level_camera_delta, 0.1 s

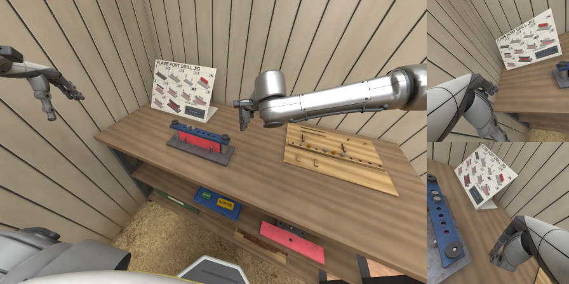R 124 367 480, 0 100 -1, -11 1 99, 3, tips 16 37 134, 17 63 135, 7 49 68, -11 46 60. L -458 227 400, 0 100 0, 12 0 -99, 104, tips 9 10 133, 25 -112 135, 6 -113 135, -11 -113 131. Base. Camera 511, 0 69 72, 100 0 0

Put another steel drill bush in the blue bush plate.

R443492504501497501497t501511497i502490497m500500500r500499501 L500500500 B500500500
